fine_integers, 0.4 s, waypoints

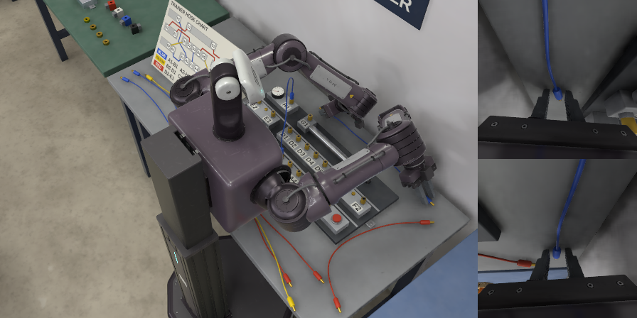R 563 -317 16, 7 -63 -78, 99 11 0, 26. L 555 146 16, 2 59 -81, -100 4 0, 26. Base. Camera -344 -665 1333, 32 50 -80, 81 -58 -4
56290,-31669,1603,17182,19106,-6088,2623,55512,14559,1594,-18198,18944,5904,2623,0,0,0

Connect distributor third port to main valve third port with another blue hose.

56283,-31709,1526,17180,19102,-6077,23,55518,14561,1565,-18192,18952,5892,23,-5,2,-3
